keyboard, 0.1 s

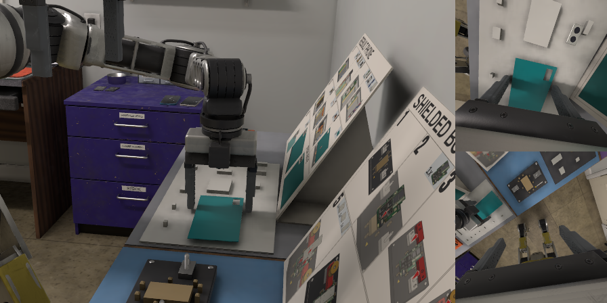R -166 109 617, 0 100 0, -45 0 -89, 110. L 0 376 809, 0 100 0, 100 0 -8, 85. Base. Camera 394, 1 33 94, 100 -3 0

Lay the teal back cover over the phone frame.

L> x40
